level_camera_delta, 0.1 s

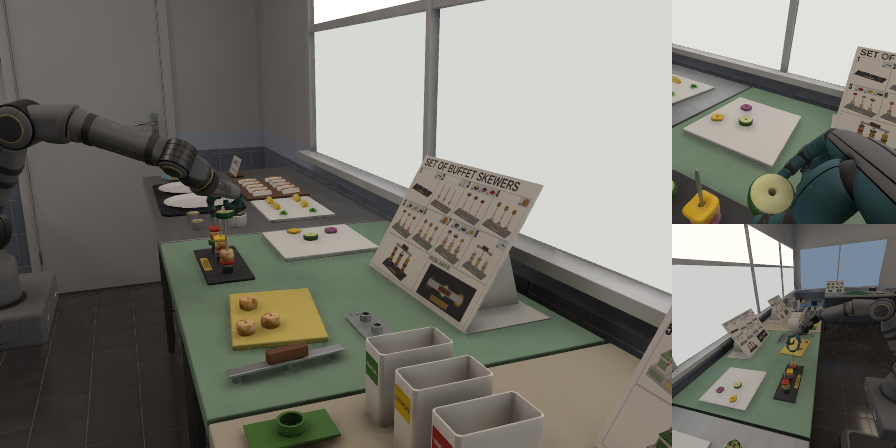R -255 318 1329, -20 82 54, 94 0 34, 24, tips 13 13 104, 13 62 105, 5 37 57. Base. Camera 473, 0 25 97, 100 1 0

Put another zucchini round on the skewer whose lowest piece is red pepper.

R499503501500500500485t500505499i501495499m500500500
